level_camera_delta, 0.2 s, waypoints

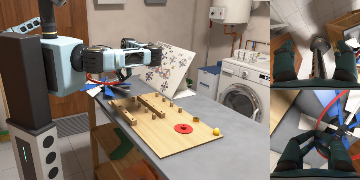R -73 464 1333, -16 99 5, -94 -17 31, 0, tips 19 -6 130, 19 7 130, -19 7 129, -19 -6 130. L -554 338 1486, 0 100 0, 100 0 4, 112, tips 19 66 131, 19 -66 131, -19 -66 131, -19 66 131. Base. Camera 553, 0 37 93, 100 0 0

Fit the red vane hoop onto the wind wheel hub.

R500501500500500499500t500525484i500461467m500465471r500535474 L500500500500500500500 B500500500
